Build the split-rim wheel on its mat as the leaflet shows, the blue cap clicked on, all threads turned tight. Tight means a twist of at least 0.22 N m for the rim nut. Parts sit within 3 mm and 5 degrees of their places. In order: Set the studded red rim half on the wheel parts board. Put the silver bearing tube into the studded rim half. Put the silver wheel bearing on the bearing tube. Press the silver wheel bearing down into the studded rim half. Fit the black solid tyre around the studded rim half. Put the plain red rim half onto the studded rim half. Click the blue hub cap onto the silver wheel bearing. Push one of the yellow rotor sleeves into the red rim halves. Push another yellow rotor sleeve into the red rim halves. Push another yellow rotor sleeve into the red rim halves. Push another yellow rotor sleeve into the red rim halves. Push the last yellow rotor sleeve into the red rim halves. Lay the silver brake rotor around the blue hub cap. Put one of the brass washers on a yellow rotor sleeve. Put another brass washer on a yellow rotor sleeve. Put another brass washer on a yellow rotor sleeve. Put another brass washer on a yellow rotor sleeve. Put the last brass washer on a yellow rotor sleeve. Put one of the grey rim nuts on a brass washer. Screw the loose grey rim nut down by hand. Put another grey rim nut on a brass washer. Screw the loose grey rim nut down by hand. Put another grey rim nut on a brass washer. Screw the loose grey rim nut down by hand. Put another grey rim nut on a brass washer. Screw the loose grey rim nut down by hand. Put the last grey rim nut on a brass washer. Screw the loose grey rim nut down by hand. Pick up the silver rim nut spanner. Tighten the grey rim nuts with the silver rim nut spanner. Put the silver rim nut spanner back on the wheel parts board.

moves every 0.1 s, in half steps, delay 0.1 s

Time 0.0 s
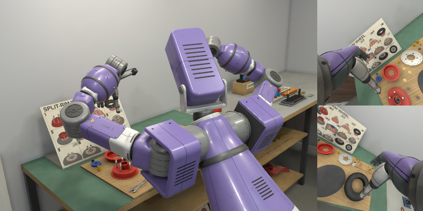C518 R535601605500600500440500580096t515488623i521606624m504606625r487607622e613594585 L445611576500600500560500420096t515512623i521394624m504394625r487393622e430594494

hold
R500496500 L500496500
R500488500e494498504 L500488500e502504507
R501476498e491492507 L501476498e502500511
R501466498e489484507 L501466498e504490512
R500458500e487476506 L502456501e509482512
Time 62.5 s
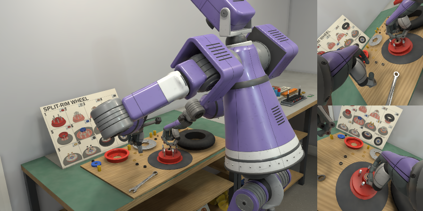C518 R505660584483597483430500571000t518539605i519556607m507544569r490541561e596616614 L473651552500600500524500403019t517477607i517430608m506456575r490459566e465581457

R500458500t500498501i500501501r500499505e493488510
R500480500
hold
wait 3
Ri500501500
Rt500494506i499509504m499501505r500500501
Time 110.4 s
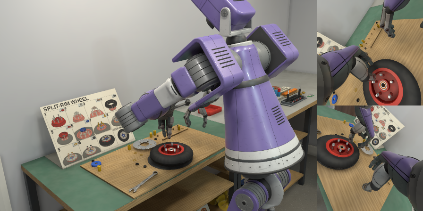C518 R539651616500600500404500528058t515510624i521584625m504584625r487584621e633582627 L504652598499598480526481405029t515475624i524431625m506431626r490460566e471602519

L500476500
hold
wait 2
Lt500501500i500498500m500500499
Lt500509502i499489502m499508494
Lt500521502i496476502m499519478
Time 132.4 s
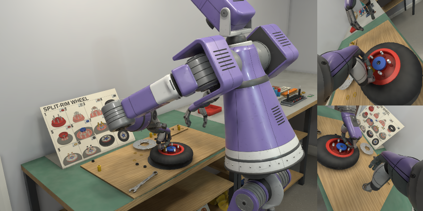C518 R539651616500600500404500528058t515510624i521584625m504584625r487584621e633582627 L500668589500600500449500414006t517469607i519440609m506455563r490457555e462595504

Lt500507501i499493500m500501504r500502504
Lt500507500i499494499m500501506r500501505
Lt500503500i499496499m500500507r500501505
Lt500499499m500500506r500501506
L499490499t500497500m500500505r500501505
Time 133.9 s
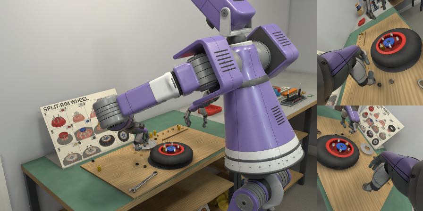C518 R540651616500600500404500528058t515510624i521584625m504584625r487584621e633582627 L469664578500600500458500409013t517473607i518433608m506456574r490460566e459588489

L399518465500490500500
L399516465499490501500
L401516464499490501500e501504499
L402516465501490501500e501504504
L409514467501490501500
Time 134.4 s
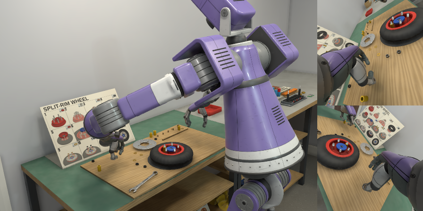C518 R540651616500600500404500528058t515510624i521584625m504584625r487584621e633582627 L443669569501600500467500406013t517473607i518433608m506456574r490460566e459589487

L426512473499492501500
L443510479499494501500
L464506487
hold
L497500500
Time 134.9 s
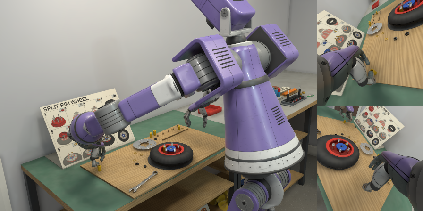C518 R539651616500600500404500528058t515510624i521584625m504584625r487584621e633582627 L427671563500600500472500404013t517473607i518433608m506456574r490460566e460592490

hold
hold
L500512500
L499522499
L500526500
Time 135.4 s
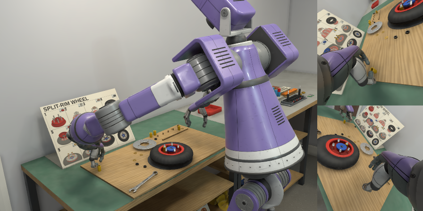C518 R540651616500600500404500528058t515510624i521584625m504584625r487584621e633582627 L427673563500600500472500404013t517473607i518433608m506456574r490460566e461593491

L500520500
L500512500
hold
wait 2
Lt500495500i500505500
hold
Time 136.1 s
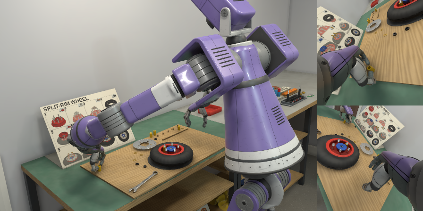C518 R539651616500600500404500528058t515510624i521584625m504584625r487584621e633582627 L427676563500600500472500404013t517473607i518433608m506456574r490460566e461595493

Li500505500
Li500505500
Lt500499500i500505500
Lt500498500
Lt500501499i500501499
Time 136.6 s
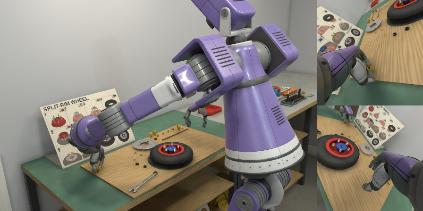C518 R539651616500600500404500528058t515510624i521584625m504584625r487584621e633582627 L427676563500600500472500404005t517468607i518441608m507456574r490460566e461595493

Lt501498498i501503498m500500499r500500498
Lt501495496i501506496m500500497r500500497
Lt501493497
L501492501t500493498i501508497m500500497r500500497
L503474500500498500500m500500497r500500497
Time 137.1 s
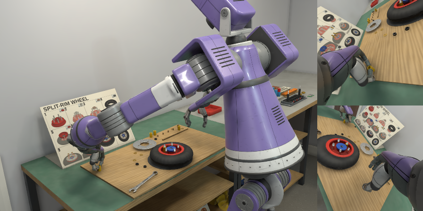C518 R539651616500600500404500528058t515510624i521584625m504584625r487584621e633582627 L427676563500600500472500404003t518467606i518441607m507456571r490460563e461594492

L517464504500492500500m500500497
L544466509500484500500t501493497m500500497r500500497
L570474514500476500500e489462450
L584480518500472500500m500500497r500499497
L588484519501470499500
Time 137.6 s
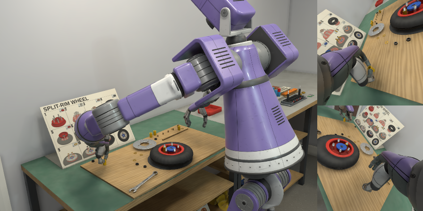C518 R539651616500600500404500528058t515510624i521584625m504584625r487584621e633582627 L437668565499600500485499401003t518467606i518442608m507456567r490460559e459586481

L594488519500470497500m500500497r500499498e500494476
L590486521500472497500e511522476
L594486519500470497500e519540482
L597482522501466499500m500499499r500499499e521544494
L601484524500464500500e521550508
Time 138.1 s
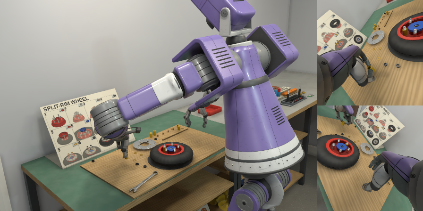C518 R539651616500600500404500528058t515510624i521584625m504584625r487584621e633582627 L462664570501600500512499401003t518467606i518442608m507456564r490458557e461590477

L601484524501462501500e523554522
L601482524501462501500
L600482522500464500500
L594486522500468500500
L583486519500472500500
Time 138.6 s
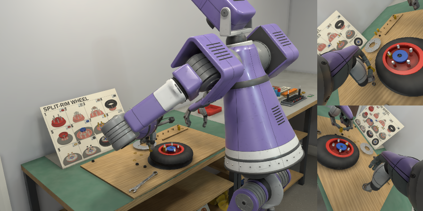C518 R539651616500600500404500528058t515510624i521584625m504584625r487584621e633582627 L489660576501600500543500410003t518467606i518442608m507455563r490457556e469606486

L560492512500478500500
L541498509499486501500
L520502504499494501500
hold
hold
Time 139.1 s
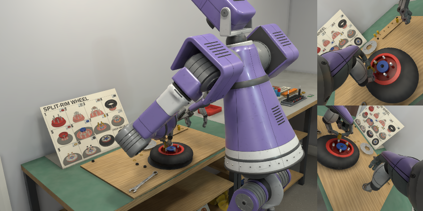C518 R539651616500600500404500528058t515510624i521584625m504584625r487584621e633582627 L501659579500600500556500417003t518467606i518442608m507455563r490457556e474613493

L500508500500500500500
L500516500
L500528500e503504500
L500536500e503504500
L500536500
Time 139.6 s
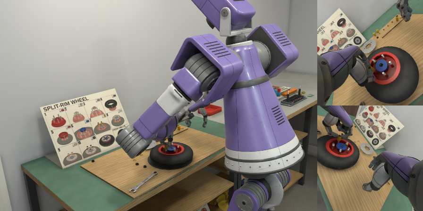C518 R540651616500600500404500528058t515510624i521584625m504584625r487584621e633582627 L501663579500600500556500417003t518467606i518442608m507455563r490457556e475614493

L500530500
L500518500
L500506500
hold
hold
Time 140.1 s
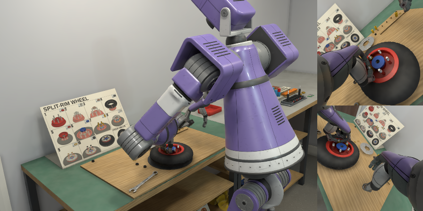C518 R539651616500600500404500528058t515510624i521584625m504584625r487584621e633582627 L501668579500600500556500417003t518467606i518442608m507455563r490457556e476615492

Rt500500501i500501500m500499500
Rt500495501i499506501m500489497r500494499 Li502508495r500499500
Rt500487501i497514501m501468479r501474489
Rt500481499i495519499m502463460r502458465
Rt500483498i495515497m502474456r502465451
Rm501490474r502483461
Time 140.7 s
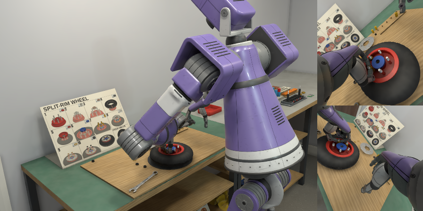C518 R539651616500600500404500528064t515494625i517601625m505548595r489548599e633582627 L501668579500600500556500417003t518467606i519442608m507455563r490457556e476615492

hold
Rm500500495r501499494
Rr500501496
hold
hold
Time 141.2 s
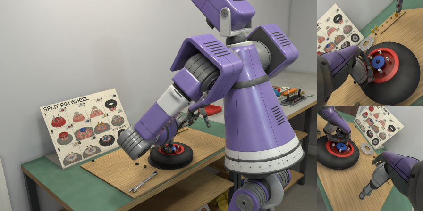C518 R539651616500600500404500528072t515488623i515606624m506544575r490540567e633582627 L501668579500600500556500417003t518467606i519442608m507455563r490457556e476615492

hold
hold
R497490511500504500500t500505502i500489502 Lt500497499i500504498
R492486527500510500500t500511502i500483500 Lt501500500i500501500
R482502552500518500500t500512501i500484497 Lt500501500i500499500
R474524573500524500500t500512500i500488489e473510509 L500498500t500502500i500498500
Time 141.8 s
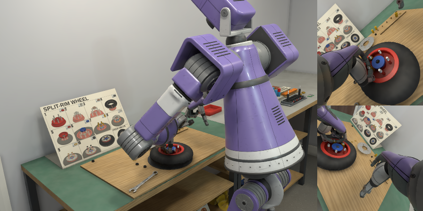C518 R538650622500600500406500534055t515496625i515589624m506544574r490540566e632582628 L501668579500600500556500417004t518467607i519441609m507455563r490457556e476615492

R471536587500530500500i501489484 L500484500t500503500i500498499
R468540592500532500500i501489487 L499466499t500503500i500497499
R468542592500532500500t500500497i501490493 L486456488500504500500t499505500i499494500m500501504r500502504
R468542595501534501500t500504493i501490498 L473454473500510500500t499503500m500502507r500503506
R468542595501534501500t501511485i501495499 L451462453500518500500i499496500m500502507r500503507
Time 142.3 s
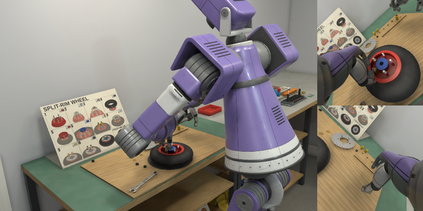C518 R529660645500600499419501559037t516505623i517572608m506544574r490540566e621588629 L498660576500600500553501415012t517473607i518435608m507456567r490459559e472611489

R468542592503534500500t501511484i501495500 L436472437499522499500m500500506r500501505
R470540588503532500500t500510488e436524502 L428476428499526499500m500499504r500500504e460412401
R473534580501528501500t500509495 L429478429500526500500m500499503e471406407
R479526563501520501500t501510498 L433480436500524500500r500500502
R487520542501514499500t501506498i501493497m500500499r500500499 L439484442500522500500
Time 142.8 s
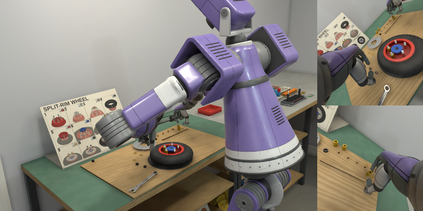C518 R522670667500600499437500578018t516523607i518567608m506543574r490540566e606594629 L480653559500600500533500406013t517473607i518433608m507456573r490460565e464589466

R492510521501508499500t500498500i499500500m501500500 L451486453500516500500
R495502507t500501500i499501500 L466490466500510500500
Rt500506499i500496499m500500499r500500499 L482494484499506499500
Rt502516495i503486493m500500497r500500497
Rt501500500i500501500m500500501r500500501 L500500500500500500500
